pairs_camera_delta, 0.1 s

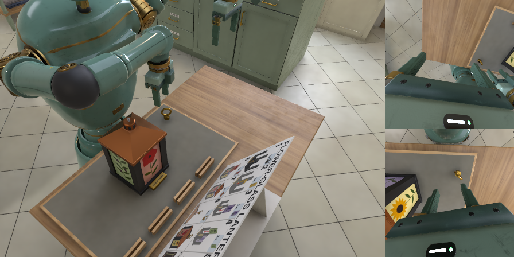R -106 -107 901, -3 67 74, 36 -69 63, 52. L 109 -323 912, -2 67 74, -57 60 -56, 110. Base. Camera 743, 2 -67 -74

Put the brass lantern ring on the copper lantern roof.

R: position x=+5 y=+2 z=+27 rotation rx=+0.4 ry=-12.1 rz=-13.4 | L: position x=+0 y=+0 z=+0 | base forward=+0 left=+0 turn_left=+0.0
